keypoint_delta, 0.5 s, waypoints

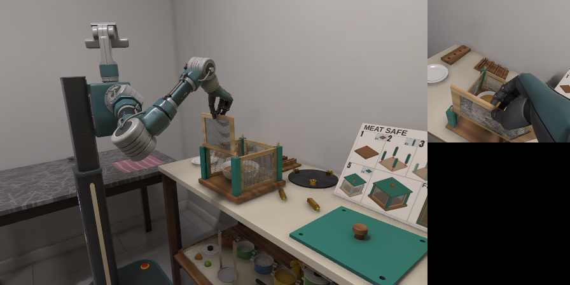R 3 151 1049, -16 95 28, 78 -5 62, 1, tips 14 37 124, 24 54 125, 4 52 126, -10 43 56, -22 42 51. Base. Camera 476, -1 24 97, 100 5 0

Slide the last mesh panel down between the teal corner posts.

R500510500504500503496500497t500516494i498493498m501488493r500500500l500500500 B500500500
